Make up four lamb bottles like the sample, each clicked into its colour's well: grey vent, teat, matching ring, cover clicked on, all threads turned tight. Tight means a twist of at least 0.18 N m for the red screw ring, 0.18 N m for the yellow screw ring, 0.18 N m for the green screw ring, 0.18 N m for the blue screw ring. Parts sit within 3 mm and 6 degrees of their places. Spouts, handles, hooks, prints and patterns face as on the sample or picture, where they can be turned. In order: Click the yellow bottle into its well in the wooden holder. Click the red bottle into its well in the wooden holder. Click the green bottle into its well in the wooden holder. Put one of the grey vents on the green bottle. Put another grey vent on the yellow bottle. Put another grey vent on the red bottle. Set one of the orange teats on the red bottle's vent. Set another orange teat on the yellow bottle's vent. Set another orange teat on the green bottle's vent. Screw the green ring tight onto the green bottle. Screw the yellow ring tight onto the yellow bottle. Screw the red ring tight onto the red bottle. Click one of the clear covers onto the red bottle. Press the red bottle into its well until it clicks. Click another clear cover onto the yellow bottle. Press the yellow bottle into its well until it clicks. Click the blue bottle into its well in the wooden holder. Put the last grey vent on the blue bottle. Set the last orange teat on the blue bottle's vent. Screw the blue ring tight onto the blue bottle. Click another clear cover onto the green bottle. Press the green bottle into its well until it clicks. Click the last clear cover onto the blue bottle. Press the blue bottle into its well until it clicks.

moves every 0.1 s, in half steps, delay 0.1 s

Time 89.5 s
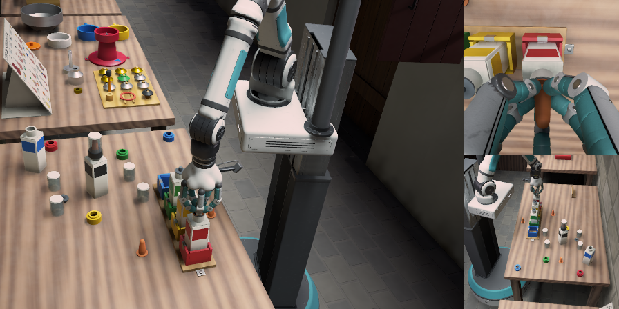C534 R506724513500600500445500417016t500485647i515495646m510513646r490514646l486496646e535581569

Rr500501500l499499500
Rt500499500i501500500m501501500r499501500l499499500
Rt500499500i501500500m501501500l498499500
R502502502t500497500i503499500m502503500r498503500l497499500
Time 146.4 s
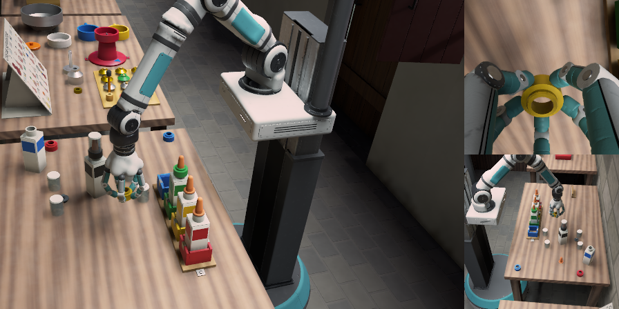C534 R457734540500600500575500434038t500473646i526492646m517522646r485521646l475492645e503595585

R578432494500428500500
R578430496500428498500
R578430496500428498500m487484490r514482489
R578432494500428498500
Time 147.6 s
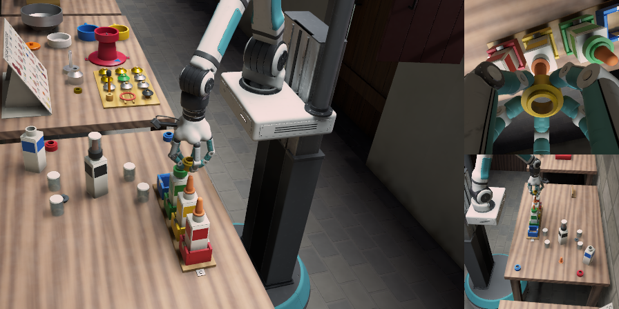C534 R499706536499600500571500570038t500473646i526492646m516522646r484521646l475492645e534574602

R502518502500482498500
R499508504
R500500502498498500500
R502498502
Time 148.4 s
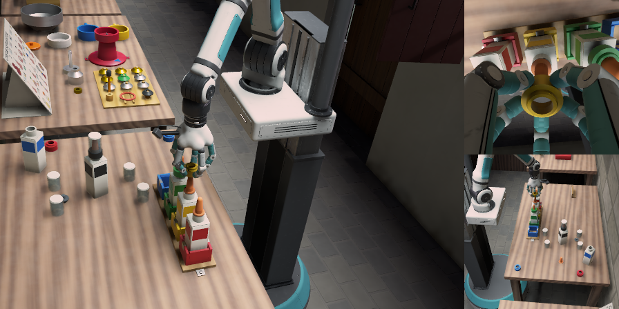C534 R499709535500600500567500574038t500473646i526492646m516522646r484521646l475492645e533575600

R500538502
R502550502
R502552502i479507489r515483488l517507492
R502544502
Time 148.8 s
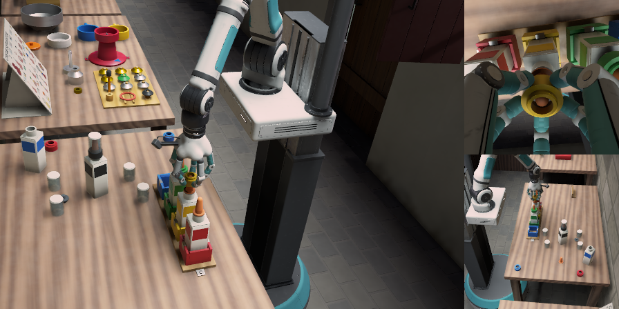C534 R499721535500600500567500574038t500473646i526492646m516522646r484522646l475492646e529579593

R499532504
R499522504500500502500
R501516504
R502512502500514500500
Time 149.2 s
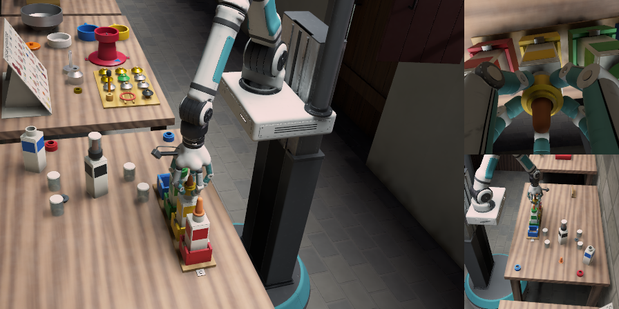C534 R499726535500600500567500574038t500474646i526492646m516522646r485522646l475492646e527581589

R502504502500542500500
R500502502500568500500
R500504502500590500500
R502504502500602500500
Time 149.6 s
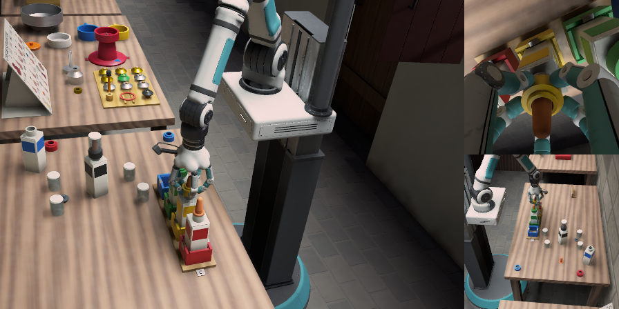C534 R499726535500600500593500536037t500474646i526492646m517522646r485522646l475493646e527581588

R502502502500606500500i479508489l516505492
R502504502500606500500
R502504502500606500500
R502504502500606500500
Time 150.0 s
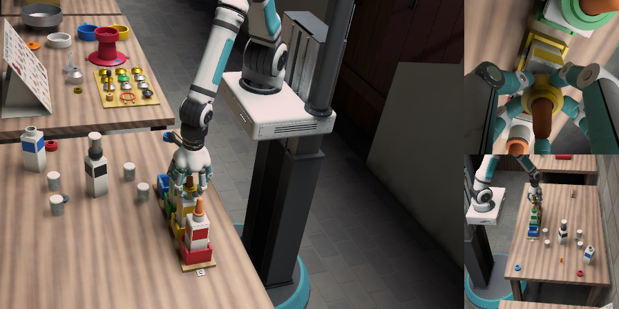C534 R498726535500600500591500459037t500473646i526491646m517522646r485522646l475492646e527581588

R502504502500608500500
R502504502500608500500
R502504502500606500500
R501504504500606500500
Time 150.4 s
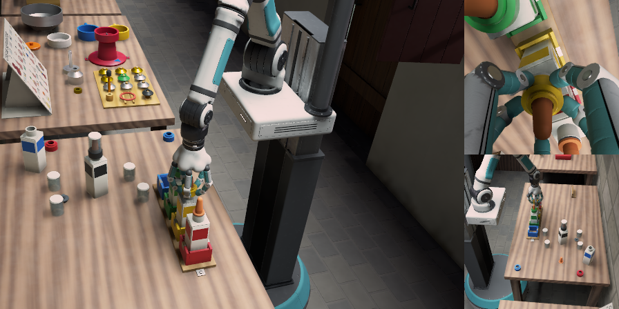C534 R498726535500600500524500403037t500474646i526491646m517522646r485522646l475492646e527581588

R501504504498606500500i480509489m486484490r514482489l516505492
R501504504498606500500
R502504502500606500500
R502504502500608498500
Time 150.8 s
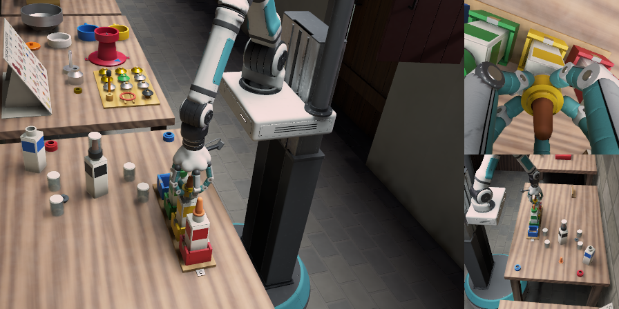C534 R499727535499600500447500415037t500474646i526492646m516522646r485522646l475492646e527581588

R502504502500608498500
R501504504500606500500
R502504502500606500500
R502504502498606500500
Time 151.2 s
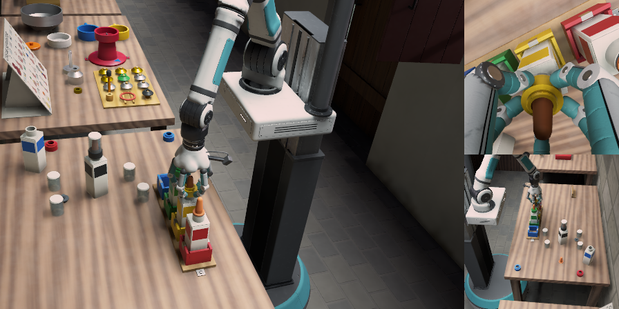C534 R499727536500600500402500479037t500474646i526492646m516522646r484522646l475492646e527581588

R500504502498606500500
R500504502500606500500
R500504502500608500500
R502504502500608500500
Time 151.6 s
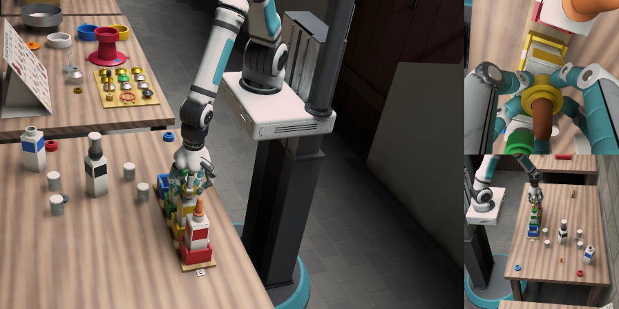C534 R499727535500600500412500547037t500474646i526492646m516522646r484522646l475492646e527581588

R502504502500606500500
R500504502500606500500
R500504502498606500500
R500504502498604500500r516482488
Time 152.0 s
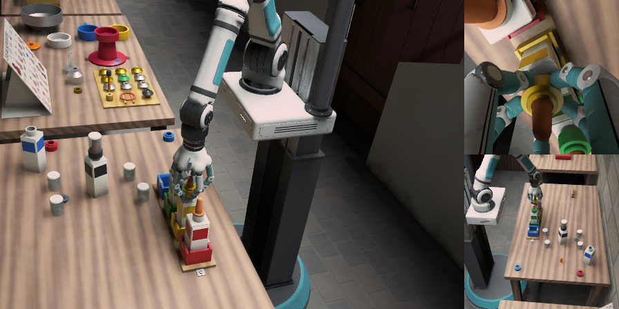C534 R499727535500600500471500596037t500474646i526492646m516523646r484522646l475492646e527581588

R500504502500592500500
R500504502500574500500
R500504502500542500500
R500504502500516500500
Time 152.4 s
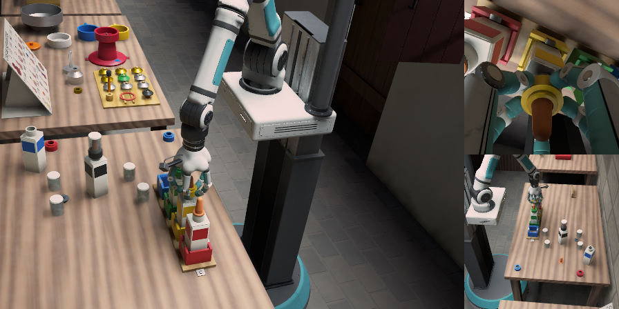C534 R499727535500600500524500597037t500474646i526492646m516523646r485522646l475492646e527582588

hold
hold
R500506502500502500500t500511495i485507493m490488494r512486492l512504495
R500506502500504500500t500504499i495502498m497496498r504495498l504501499
Rt500499500i501500500m500500501r500500501l499500500
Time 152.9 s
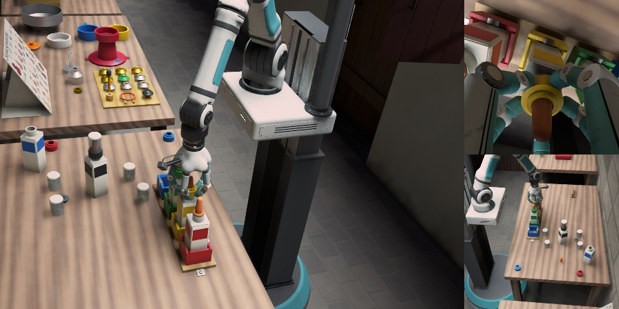C534 R499727535500600500527500596038t500474646i526492646m516523646r484522646l475492646e527582588

R499508504m500501500r500501500
R499510504500496500500t500499500
R500506502500488500500t500499500i501500500m500500499r500500499l499500500
R500502502500468500500t500497500i503499500m502502500r499502500l498499500
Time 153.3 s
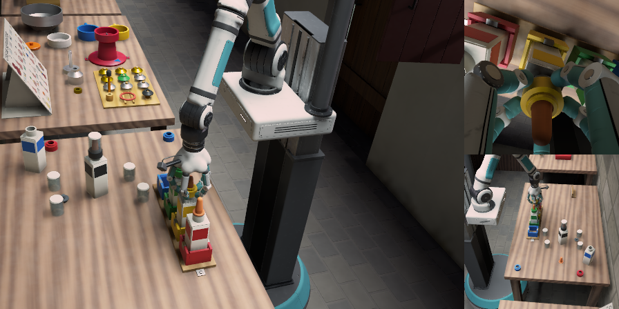C534 R499728535500600500525500597042t500472646i528492646m517524646r483524647l473492646e526582587

R502500502500444500500t500496500i503498500m502502500r498502500l497499500
R502498502498420500500t500497500m502502500
R502496502498404500500m501501500r499502500l498499500
R499496504500398500500r499501500
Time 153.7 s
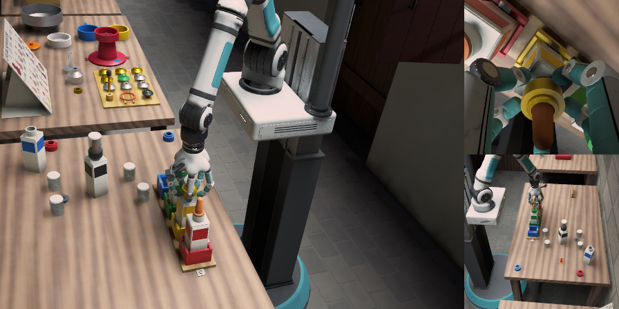C534 R499728535500600500477500597048t500468646i531490646m519526646r482526647l470491646e526582587

R499496504500396500500t500499500l499499500
R502498502500396500500
R502498502500396500500
R502496502500396500500
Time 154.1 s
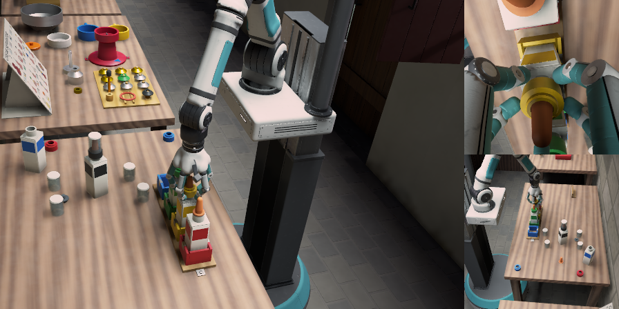C534 R499728535500600500415500552049t500467646i531490646m519526646r481526647l469490646e526582587

R500496502498398500500
R500496502500398500500
R502496502500396500500
R502498502500396500500
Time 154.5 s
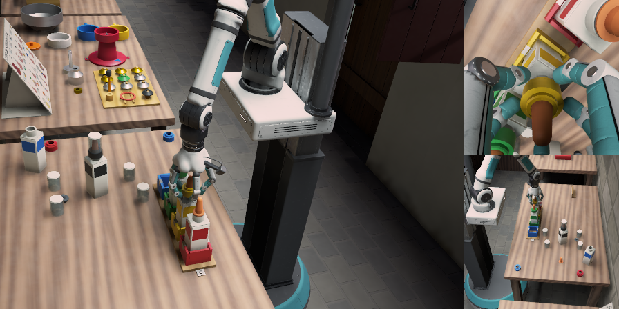C534 R499728535500600500403500476049t500467646i531490646m519526646r481526647l469490646e527582588

R501498504500396500500
R500496502500396500500
R500496502500396500500
R502498502500396500500
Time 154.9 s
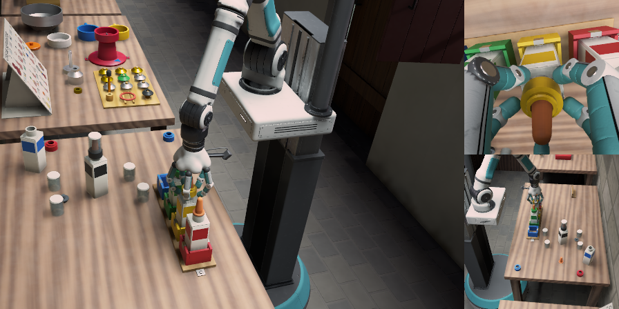C534 R498727535500600500457500410049t500467646i531490646m519526646r481526647l469490646e527582588

R502498502500396500500
R502496502500396500500
R500496502500396500500
R502496502500396500500
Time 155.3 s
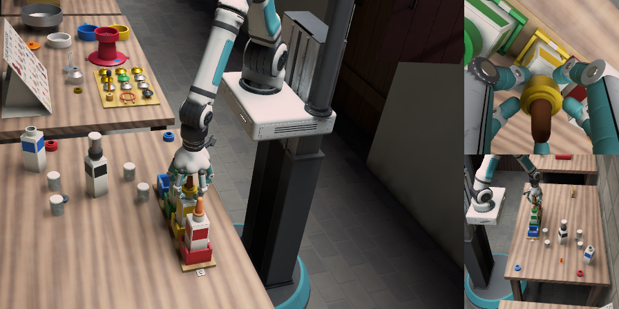C534 R499727535500600500525500403049t500467646i531490646m519526646r481526647l469490646e527582588

R502496502500396500500
R502496502500396500500
R500498502500396500500
R502498502500396500500
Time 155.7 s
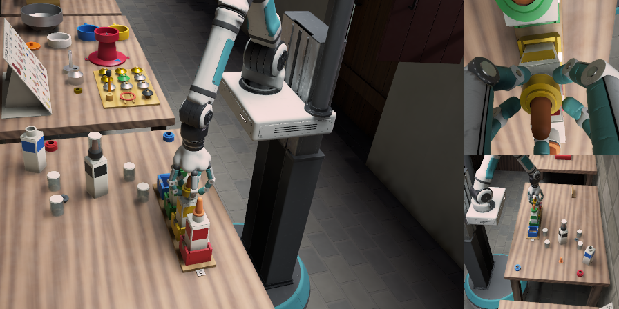C534 R499727535500600500587500450049t500467646i531490646m519526646r481526647l469490646e527581588

R502496502500398500500
R502496502498398500500
R502496502498396500500
R499496504500404500500
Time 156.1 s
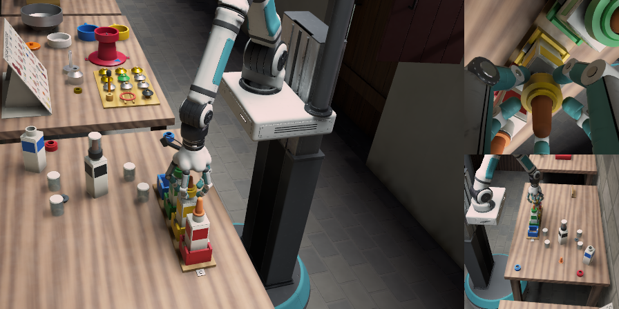C534 R499726535500600500594500535049t500467646i531490646m519526646r481526647l469490646e527581589

R499498504500420500500
R502498502500448500500
R502498502500478502500
hold
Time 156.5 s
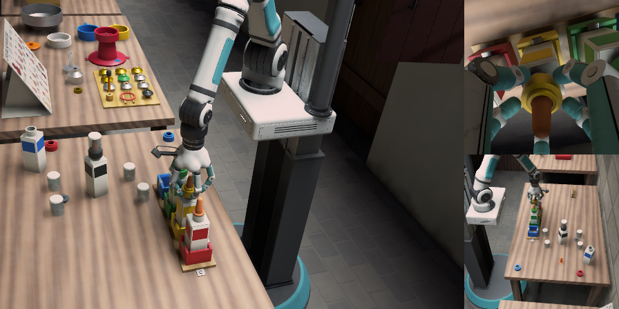C534 R499726535500600500572500569049t500467646i531490646m519526646r481526647l469490646e527581589

hold
R502498502500494500500t500502500i498500500m499499500r501498500l501500500
R502498502500488500500t500505500i496501500m498496500r503496500l504501500
Ri496501500r503496500
